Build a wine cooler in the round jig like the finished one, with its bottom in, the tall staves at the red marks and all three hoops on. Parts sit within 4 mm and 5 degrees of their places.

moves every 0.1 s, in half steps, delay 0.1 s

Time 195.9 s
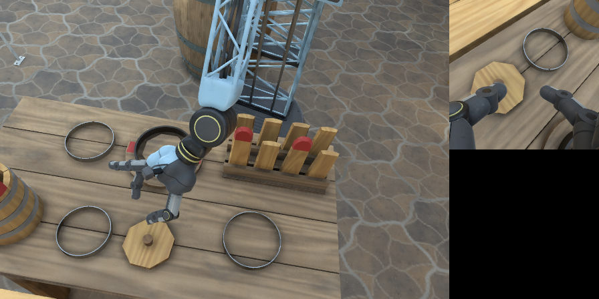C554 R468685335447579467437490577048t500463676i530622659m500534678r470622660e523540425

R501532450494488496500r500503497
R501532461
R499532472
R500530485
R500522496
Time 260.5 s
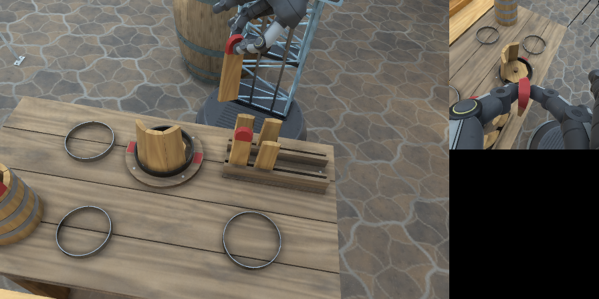C554 R512621415432570477461492592008t500482675i530599675m500514677r470596676e500489486

R418514510500462500500e553438586
R416514500499462498500e540454572
R413514493499464498500e505476560
R412514486499462498500e469498556
R411514478497460499500e445512555
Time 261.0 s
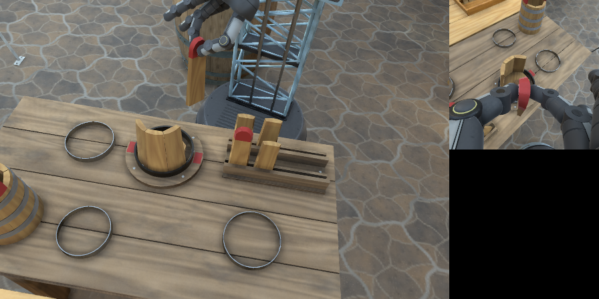C554 R491625414443571457434492574008t500482675i530599675m500514677r470596676e504480505

R408514475497460499500e431522554
R406516471497460499500e418534557
R401516469497458499500e407546562
R403522468497458499500e402556557
R412538471497460499500e406564539
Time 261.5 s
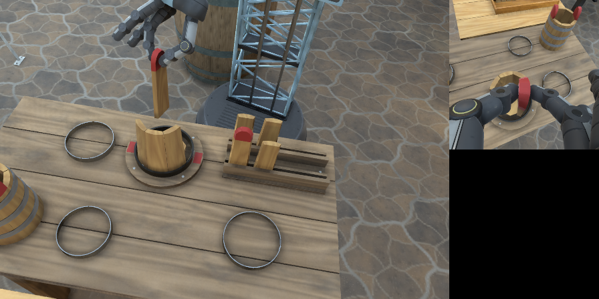C554 R467629406465571439410493544008t500482675i530599675m500514677r470596676e482490519

R424552473497464499500e409572520
R445566477498472501500e411580509
R469578482498482501500e416586500
R488572487497490499500e432576493
R501554491
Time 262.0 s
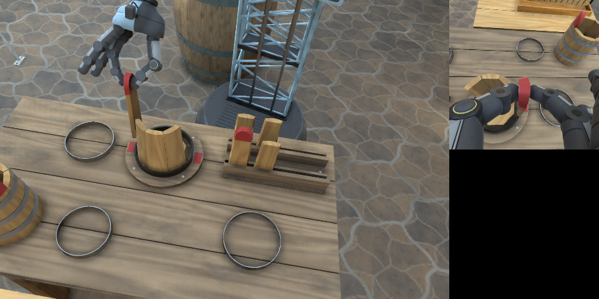C554 R453647400483571431402494518008t500482675i530599675m500514677r470596676e461509521

R505532496
R504512498
hold
hold
R502500499
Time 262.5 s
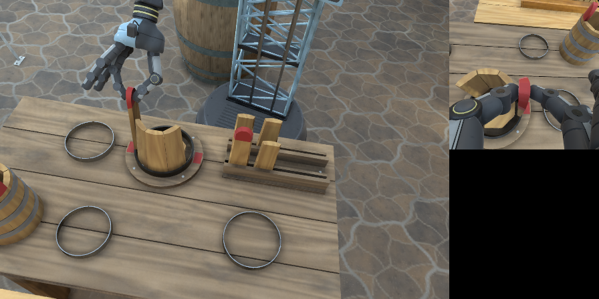C554 R454652400483570431402494518008t500482675i530599675m500514677r470596676e458513520

R507506497502500504500
R511512495502498506500
R511518495
R508522499501500502500
R506524500502500504500
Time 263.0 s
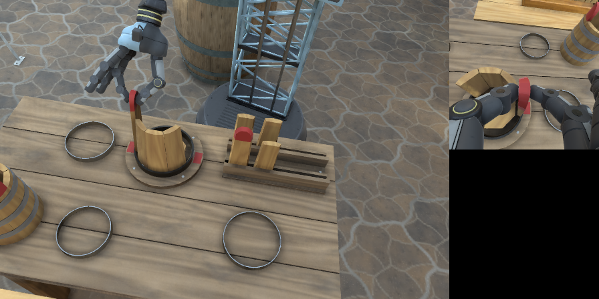C554 R456656399482571431402491517008t500482675i530599675m500514677r470596676e457515515

R506524500
R506522500501500502500
R504518500
R504510498501500502500
hold
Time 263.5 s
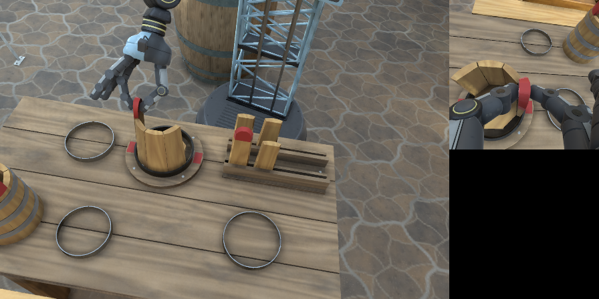C554 R457661399481571432402489516008t500483675i530599675m500514677r470596676e455518512

hold
hold
Rt500509497m500485494r500499500
Rt500501500m500499500r500499500
Rt500499500m500501500r500501500
R500504500r500501500
